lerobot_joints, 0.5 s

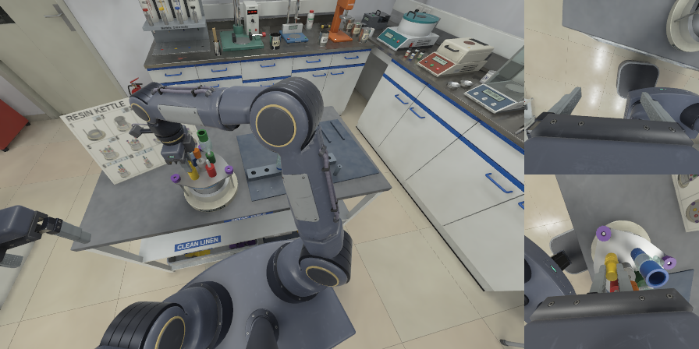R joints -41 42 -2 72 -14 79 -30, 455 65 208, 0 0 -100, 96 -28 0, 18. L joints -22 -19 -20 106 -26 93 2, 271 341 286, 0 0 -100, 0 -100 0, 110. Torso joints 486. Base. Head -22 55. Camera 38 -25 659, 53 -22 -82, -37 -93 0
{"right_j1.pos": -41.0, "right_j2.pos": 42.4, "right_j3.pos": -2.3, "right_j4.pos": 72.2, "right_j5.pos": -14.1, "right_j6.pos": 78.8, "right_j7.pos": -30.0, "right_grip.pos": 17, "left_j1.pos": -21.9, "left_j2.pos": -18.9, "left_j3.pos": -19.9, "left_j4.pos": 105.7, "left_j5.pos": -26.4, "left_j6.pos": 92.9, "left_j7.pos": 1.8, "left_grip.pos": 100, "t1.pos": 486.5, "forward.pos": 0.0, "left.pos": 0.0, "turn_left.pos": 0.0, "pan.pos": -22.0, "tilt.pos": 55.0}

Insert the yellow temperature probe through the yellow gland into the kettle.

{"right_j1.pos": -41.0, "right_j2.pos": 42.4, "right_j3.pos": -2.4, "right_j4.pos": 72.4, "right_j5.pos": -14.1, "right_j6.pos": 78.6, "right_j7.pos": -29.9, "right_grip.pos": 28, "left_j1.pos": -21.9, "left_j2.pos": -18.8, "left_j3.pos": -20.0, "left_j4.pos": 105.6, "left_j5.pos": -26.4, "left_j6.pos": 93.0, "left_j7.pos": 1.8, "left_grip.pos": 100, "t1.pos": 486.3, "forward.pos": 0.1, "left.pos": 0.2, "turn_left.pos": 0.0, "pan.pos": -22.0, "tilt.pos": 55.0}
